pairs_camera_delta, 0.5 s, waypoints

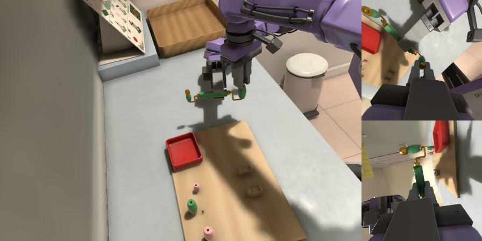R 109 -80 746, -6 74 -67, 18 67 72, 19. L 165 -108 707, 18 69 70, 80 -52 30, 15. Base. Camera 604, -18 -68 -71

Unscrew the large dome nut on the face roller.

R: position x=+0 y=+0 z=-1 rotation rx=+0.1 ry=+0.1 rz=+0.0 grip=-19 | L: position x=+0 y=+1 z=+1 rotation rx=+3.0 ry=+11.0 rz=+11.4 grip=+11 | base forward=+0 left=+0 turn_left=+0.0
